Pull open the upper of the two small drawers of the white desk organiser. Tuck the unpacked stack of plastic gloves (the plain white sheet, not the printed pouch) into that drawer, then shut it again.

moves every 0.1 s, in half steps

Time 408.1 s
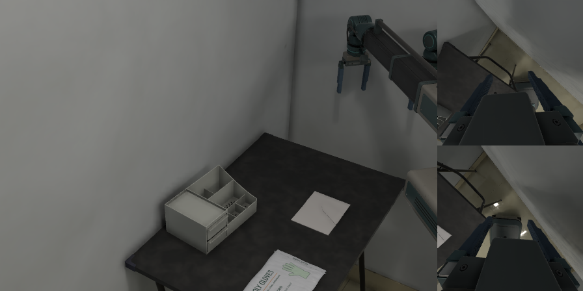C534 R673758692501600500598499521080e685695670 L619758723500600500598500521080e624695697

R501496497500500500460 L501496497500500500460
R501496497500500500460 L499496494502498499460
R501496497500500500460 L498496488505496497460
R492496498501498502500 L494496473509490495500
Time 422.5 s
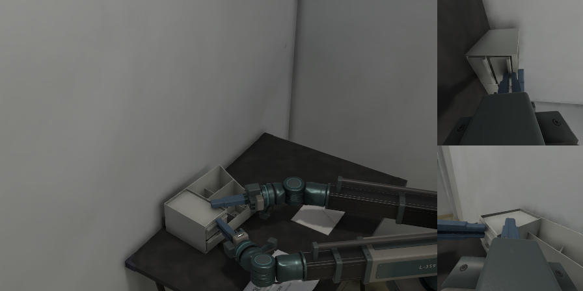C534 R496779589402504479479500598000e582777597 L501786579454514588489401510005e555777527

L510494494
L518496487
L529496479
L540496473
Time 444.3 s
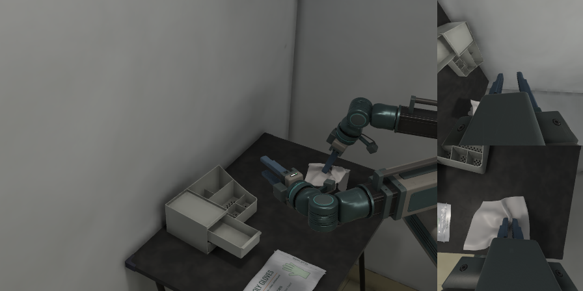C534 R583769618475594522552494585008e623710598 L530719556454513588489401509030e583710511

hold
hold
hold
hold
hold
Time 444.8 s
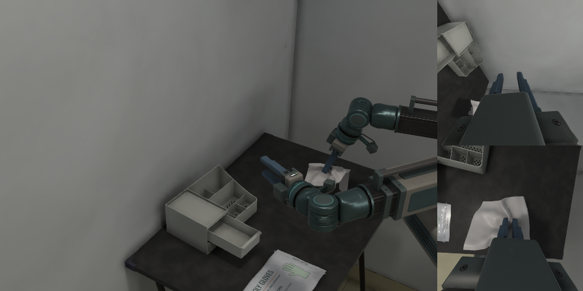C534 R583769618475594522552494585008e623710598 L530719556454513588489401509030e583710511

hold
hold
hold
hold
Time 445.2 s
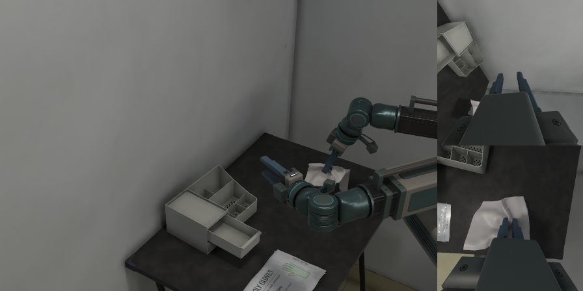C534 R583769618475594522552494585008e623710598 L530719556454513588489401509030e583710511

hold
L500496504498502504500
L500498512495506507500
L498500520493510511500
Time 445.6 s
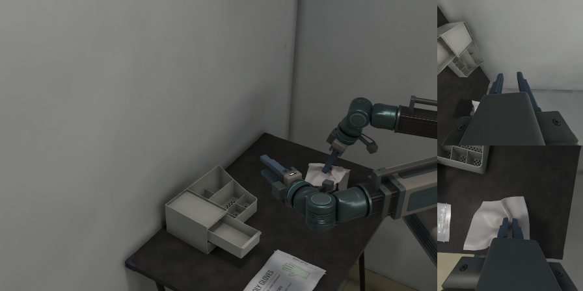C534 R583769618475594522552494585008e623710598 L529719558456514589493401512030e582710511

L495502528490516515500
L492504534487520521500
R502496499 L492506539486522524500
R495494496500500504500 L492508539484522525500
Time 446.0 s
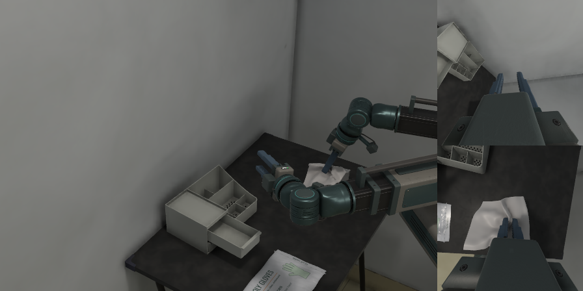C534 R583769618475594522552495585008e623710598 L527721566467517593510403521030e574710514

R488490491502498508500 L493512536484524525500
R477486483506494515500 L492514534484524525500
R466478476507492521500 L491516533484524525500
R457470469511490528500 L492518530484524525500
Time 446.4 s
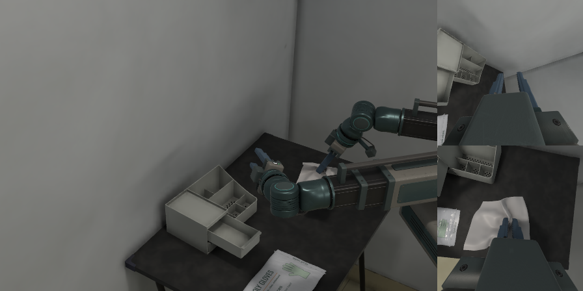C534 R576766614462589524549497587008e624710594 L525725573481523595533410528030e564710518

R450462462512488532500 L490518527484524525500
R449460455509490532500 L487520526484524525500
R447462452503492530500 L485522522484524525500
R443468449493496527500 L484524521484524525500
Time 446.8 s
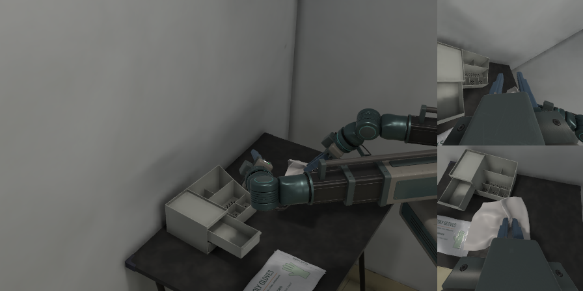C534 R565759604442578525543504590008e626710585 L522730579493531595554421530030e553710523

R440476447483498523500 L485526518484522525500
R434482445474500519500 L482528517484522525500
R431486445468502516500 L481528515484524525500
R431486445466504513500 L477528513484524525500
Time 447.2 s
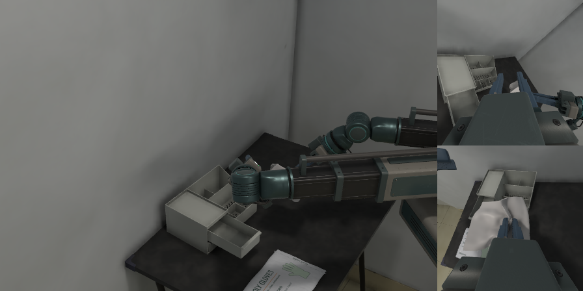C534 R550756592432573510542527587008e619710582 L517736582503541591573437527030e543710527

R432484446466504513500 L476528511484524525500
R432484446467502510500 L473530509484522525500
R432486446469500506500 L470530508484522525500
R431492445471500503500 L468530504484524525500
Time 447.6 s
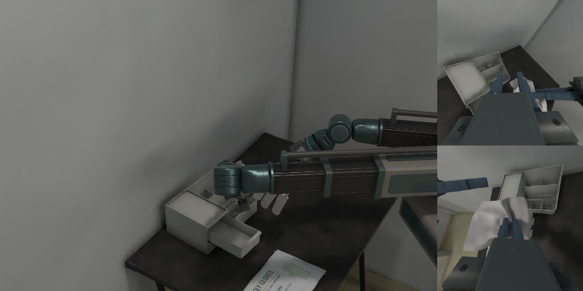C534 R535754581428570495541549577008e607710581 L511743584509553585587454519030e533710532

R431496445473498497500 L467530503484524525500
R431498443475498496500 L464530502485524527500
R431498445475498493500 L460530502485522527500
R439500450477496492500 L456528500484522525500
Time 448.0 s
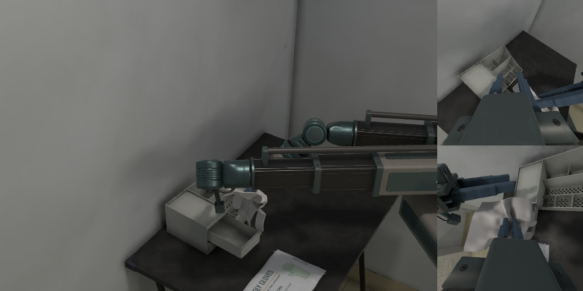C534 R520754569432570481543560567008e590710579 L502750585512564576596474507030e522710537

R448506458481496488500 L456528500484524525500
R462516473487498482500 L453528499484524525500
R478524490494500478500 L452526497484522525500
R495526503498500476500 L454520496486520524500
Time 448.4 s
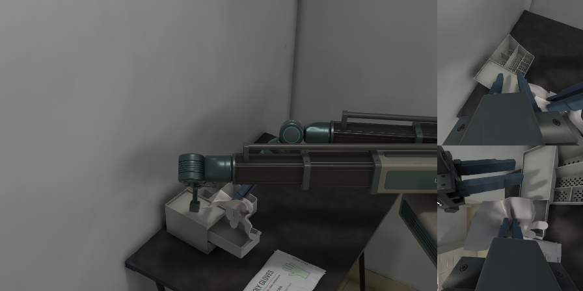C534 R512759564442578474551559563008e575710578 L492757584512574566599492491030e512710542

R506524510500500477500 L461516497489516520500
R510516513502498483500 L471510498492512514500
R508508509501498490500 L483504498495508507500
R505502504501500495500 L492498498498504504500
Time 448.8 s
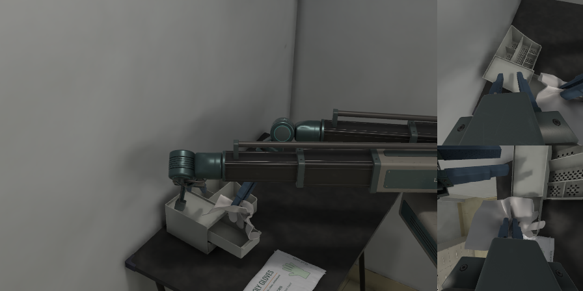C534 R513763566452584474556552564007e569710580 L486760584511579561599500483030e506710544

R503498501 L500496500
hold
hold
hold
